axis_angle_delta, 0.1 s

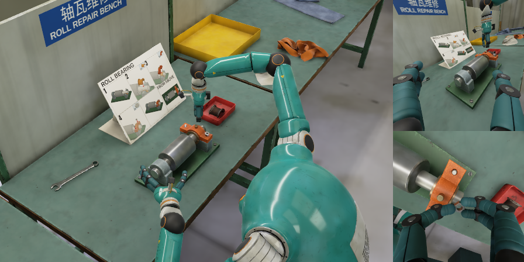R 473 -427 133, 0 -1 -100, 34 -94 1, 8, tips 0 -13 129, 12 12 131, -12 12 130. L 458 -24 195, 50 -86 -7, -85 -47 -23, 126, tips 0 75 145, 12 -74 147, -12 -74 147. Base. Camera 20 917 1258, 25 -72 -65, -94 -34 2

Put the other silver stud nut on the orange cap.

right position: 3.8 1.9 -0.1; rotation: 0.01 -0.02 1.00 12.7; gripper: 0.0; thumb: 0.0 0.4 -0.2; index: 0.0 -0.4 -0.1; middle: 0.0 -0.3 -0.2
left position: 0.0 0.0 0.0; rotation: 0.34 0.31 -0.89 0.1
base: 0.0 0.0 0.0
